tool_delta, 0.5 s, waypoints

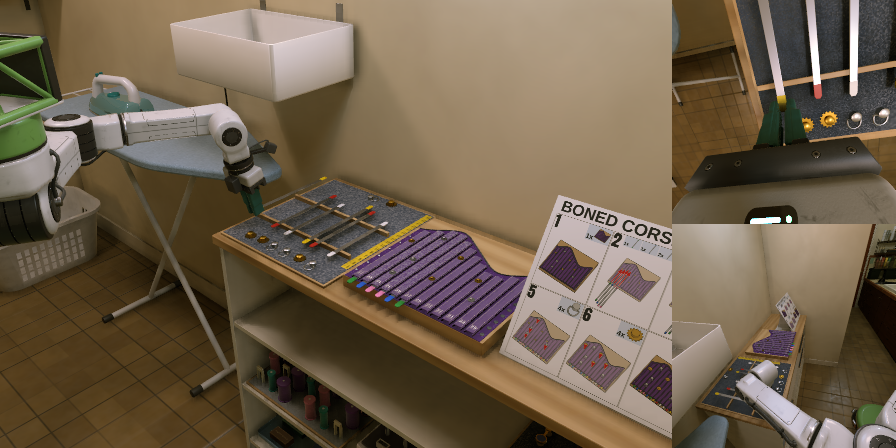R -220 695 1360, 17 97 17, 73 0 -69, 10. Base. Camera 752, -1 48 88, 100 3 0

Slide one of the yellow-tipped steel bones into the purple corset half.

R502500490500500500490 B501500500
